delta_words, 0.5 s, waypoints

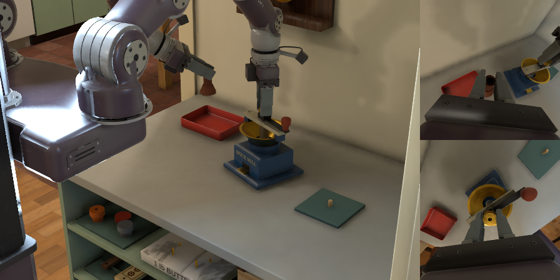R 123 717 1571, 0 100 0, 14 0 -99, 29. L -14 690 1747, 83 54 11, 13 0 -99, 22. Base. Camera 896, -1 46 89, 100 2 0

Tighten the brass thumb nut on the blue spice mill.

R near 1 cw 8 close 29 L up 1 tipaway 0 close 21 B500500500
